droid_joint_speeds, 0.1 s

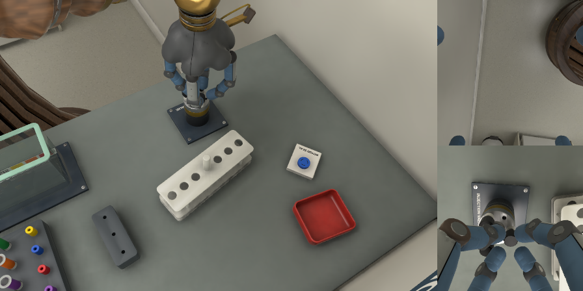R joints 38 115 -108 110 109 -65 161, 635 -139 126, 0 0 -100, -12 -99 0, 23, tips 0 -21 178, 21 0 179, 0 21 179, -21 0 179. L joints -103 -66 103 136 82 -115 144, 467 358 110, 0 -1 -100, 0 -100 1, 195, tips 0 110 179, 110 0 179, 0 -110 179, -110 0 179. Torso joints 264. Base. Camera 688 -595 688, -1 50 -86, 100 6 2

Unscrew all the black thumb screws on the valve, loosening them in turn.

[0.00, 0.00, 0.00, 0.02, -0.01, 0.01, 0.01, 0.88, 0.000, 0.000, 0.000, 0.000, 0.000, 0.000, 0.000, 0.000, 0.000, 0.000, 0.000, 0.000, 0.01, 0.00, 0.01, 0.00, 0.01, 0.00, -0.01, 0.00, 0.000, 0.000, 0.000, 0.000, 0.000, 0.000, 0.000, 0.000, 0.000, 0.000, 0.000, 0.000, -0.003, 0.000, 0.000, 0.00]
